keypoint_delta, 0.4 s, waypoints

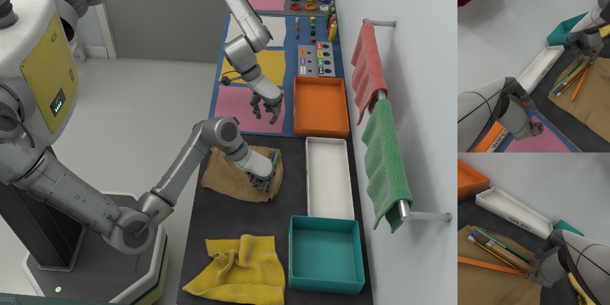R 89 1006 719, 2 100 -1, 94 -2 -34, 3, tips 16 36 135, 18 62 137, 7 49 68, -11 47 60. L 112 958 944, 0 100 -1, -87 0 48, 16, tips 15 -28 134, 16 -74 136, 7 -47 80, -11 -43 71. Base. Camera 1036, 0 77 64, 100 0 0

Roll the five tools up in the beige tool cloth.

R500500500496500502504500498t499497499i499504499m500500500r500499500 L500500500504500498496500502t500500500i500500500m500500500r500500500 B500500500
